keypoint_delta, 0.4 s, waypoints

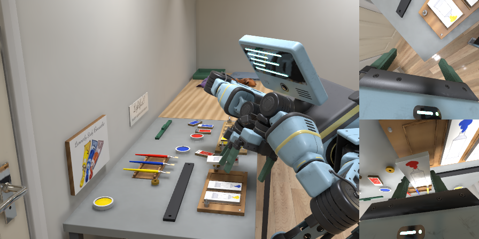R 153 559 1293, -48 87 10, -15 2 -99, 55. L 181 470 980, -40 92 -7, 87 40 30, 110. Base. Camera 644, 0 30 95, 100 1 0

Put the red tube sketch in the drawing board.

R511531477501501495496498507 L500500500500500501500500501 B500500500
